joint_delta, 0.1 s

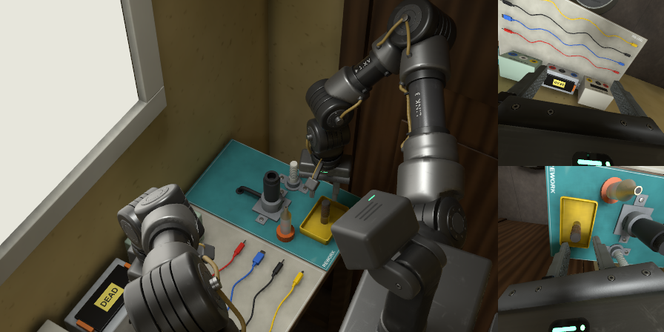R joints -38 117 1 125 -46 -3 -150, 334 -498 99, 0 0 -100, 98 22 0, 40. L joints 146 -8 -131 99 -30 48 -157, 456 -11 356, 0 0 -100, 0 100 0, 110. Torso joints 728. Camera -5 590 1591, 27 -57 -78, -91 -41 -2

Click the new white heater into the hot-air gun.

R464524529400512572456500 L499499499498500501499500
